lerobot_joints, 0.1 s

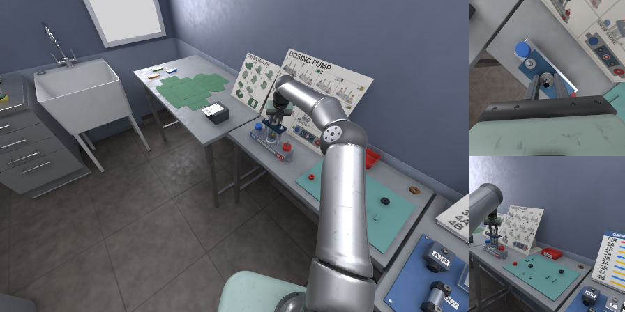R joints 4 63 44 49 -44 64 18, 781 161 162, 27 6 -96, 21 -98 0, 28. Torso joints 577. Base. Camera 9 169 729, 65 17 -74, 25 -97 0
{"j1.pos": 4.3, "j2.pos": 63.1, "j3.pos": 44.2, "j4.pos": 49.3, "j5.pos": -44.5, "j6.pos": 63.5, "j7.pos": 17.7, "grip.pos": 26, "t1.pos": 576.7, "forward.pos": 0.0, "left.pos": 0.0, "turn_left.pos": 0.0}

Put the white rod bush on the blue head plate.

{"j1.pos": 4.4, "j2.pos": 63.2, "j3.pos": 44.1, "j4.pos": 49.6, "j5.pos": -44.5, "j6.pos": 63.2, "j7.pos": 17.8, "grip.pos": 39, "t1.pos": 576.7, "forward.pos": 0.0, "left.pos": 0.0, "turn_left.pos": 0.0}
